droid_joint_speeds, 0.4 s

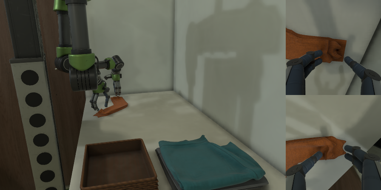R joints -80 -10 101 -33 -67 -123, 197 127 55, 0 0 -100, -87 -49 0, 56, tips 0 -37 145, 12 36 147, -12 36 146. L joints 19 -13 104 -38 -77 -108, 363 390 55, 0 1 -100, 5 100 1, 55, tips 0 37 145, 12 -35 146, -12 -36 147. Torso joints 723. Base. Camera -12 -1067 469, 35 89 -28, 93 -38 -3

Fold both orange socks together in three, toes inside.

[0.00, 0.00, 0.06, 0.01, -0.05, -0.04, 0.51, 0.000, -0.004, 0.000, 0.000, 0.005, 0.000, 0.000, 0.005, 0.000, 0.00, 0.00, 0.06, 0.01, -0.04, -0.04, 0.51, 0.000, 0.006, 0.000, 0.000, -0.007, 0.000, 0.000, -0.006, 0.000, 0.000, 0.000, 0.000, 0.000]
